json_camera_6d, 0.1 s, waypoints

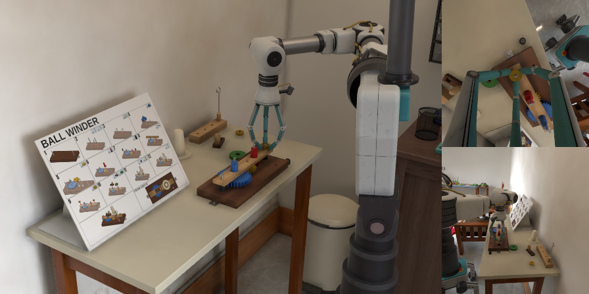R 140 -6 1880, -1 90 43, -5 42 -90, 22, tips 0 -17 198, 16 8 199, -14 10 198. Base. Camera 869, 1 -90 -43
{"arm": {"position": [0.140, -0.006, 1.880], "rotation": [0.999, 0.029, -0.037, -0.046, 0.425, -0.904], "gripper": 0.022, "thumb": [0.000, -0.017, 0.198], "index": [0.016, 0.008, 0.199], "middle": [-0.014, 0.010, 0.198]}, "base": [0.000, 0.000, 0.000]}

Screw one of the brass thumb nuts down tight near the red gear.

{"arm": {"position": [0.142, -0.006, 1.880], "rotation": [0.995, 0.051, -0.085, -0.099, 0.422, -0.901], "gripper": 0.039, "thumb": [0.000, 0.016, 0.184], "index": [-0.029, -0.011, 0.176], "middle": [0.024, -0.019, 0.174]}, "base": [0.000, 0.000, 0.000]}
